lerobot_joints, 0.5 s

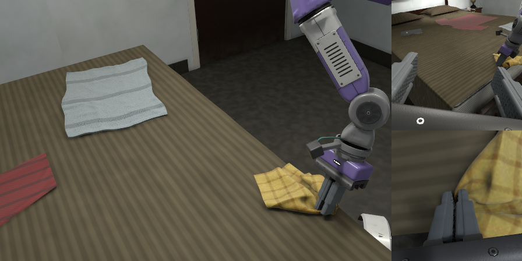R joints 86 46 34 144 29 -50 124, 240 -395 18, 27 -26 -93, -68 -73 1, 7. L joints 20 37 1 115 66 75 11, 417 68 289, 7 -99 -7, -97 -5 -25, 94. Torso joints 141. Camera 870 -423 637, -77 -29 -56, -29 95 -9
{"right_j1.pos": 85.7, "right_j2.pos": 45.9, "right_j3.pos": 34.4, "right_j4.pos": 143.9, "right_j5.pos": 28.5, "right_j6.pos": -49.5, "right_j7.pos": 123.7, "right_grip.pos": 7, "left_j1.pos": 19.6, "left_j2.pos": 37.2, "left_j3.pos": 0.7, "left_j4.pos": 115.4, "left_j5.pos": 66.1, "left_j6.pos": 74.8, "left_j7.pos": 11.3, "left_grip.pos": 100, "t1.pos": 141.5}

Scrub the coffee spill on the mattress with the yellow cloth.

{"right_j1.pos": 102.9, "right_j2.pos": 40.0, "right_j3.pos": 31.8, "right_j4.pos": 138.7, "right_j5.pos": 14.4, "right_j6.pos": -32.1, "right_j7.pos": 121.1, "right_grip.pos": 8, "left_j1.pos": 19.5, "left_j2.pos": 37.2, "left_j3.pos": 0.8, "left_j4.pos": 115.4, "left_j5.pos": 66.1, "left_j6.pos": 74.7, "left_j7.pos": 11.3, "left_grip.pos": 100, "t1.pos": 141.3}
